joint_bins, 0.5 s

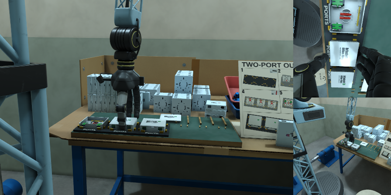R joints -7 72 2 117 9 -9 -22, 514 78 64, 0 1 -100, 93 36 0, 92, tips 0 -54 176, 30 62 178, 0 61 178, -30 61 178. Torso joints 799. Base. Camera -257 -421 339, 86 46 -21, 47 -88 1

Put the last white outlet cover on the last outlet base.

128 127 128 129 128 128 128 169 128 126 128 128 125 128 128 125 128 128 125 128 128 128 128 128
